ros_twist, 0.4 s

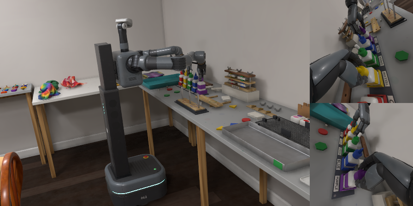R 607 -115 130, 0 -1 -100, 54 84 -1, 28, tips 17 24 123, 25 68 124, 6 68 125, -13 40 62. L 609 150 129, 0 1 -100, -38 92 1, 28, tips 18 -25 123, 26 -70 124, 6 -69 124, -13 -40 63. Base. Camera -482 -2172 669, 30 91 -29, 93 -34 -10

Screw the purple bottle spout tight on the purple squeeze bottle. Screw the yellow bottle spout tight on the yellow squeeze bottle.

right_twist: {linear: {x: 0.000, y: 0.005, z: 0.000}, angular: {x: 0.01, y: 0.01, z: -1.85}}
right_gripper: {position: 0.013}
right_thumb: {thumb_x: 0.000, thumb_y: 0.000, thumb_z: 0.000}
right_index: {index_x: 0.000, index_y: 0.000, index_z: 0.000}
right_middle: {middle_x: 0.000, middle_y: 0.000, middle_z: 0.000}
right_ring: {ring_x: 0.000, ring_y: 0.000, ring_z: -0.005}
left_twist: {linear: {x: 0.002, y: 0.003, z: -0.001}, angular: {x: -0.01, y: -0.01, z: -1.85}}
left_gripper: {position: 0.013}
left_thumb: {thumb_x: 0.000, thumb_y: 0.000, thumb_z: 0.000}
left_index: {index_x: 0.000, index_y: 0.000, index_z: 0.000}
left_middle: {middle_x: 0.000, middle_y: 0.000, middle_z: 0.000}
left_ring: {ring_x: 0.000, ring_y: -0.001, ring_z: -0.007}
cmd_vel: {linear: {x: 0.000, y: 0.000}, angular: {z: 0.000}}
